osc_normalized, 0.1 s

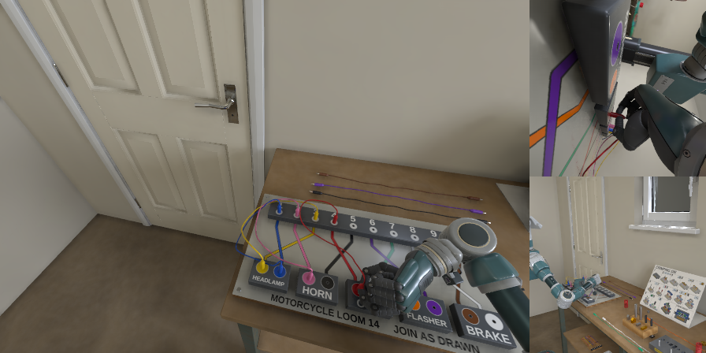R 358 -122 899, 7 88 -47, -99 11 6, 0, tips 14 39 105, 18 57 109, 7 45 63, -10 43 56, -22 42 51. Base. Camera 133 16 1390, 70 18 -69, 24 -97 0

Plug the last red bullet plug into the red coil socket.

[0.000, 0.000, 0.000, 0.000, 0.000, 0.000, 1.00, -0.021, -0.074, 0.070, -0.022, 0.068, 0.085, 0.000, 0.000, 0.000, 0.000, 0.000, 0.000, 0.000, 0.000, 0.000, 0.000, 0.000, 0.000]
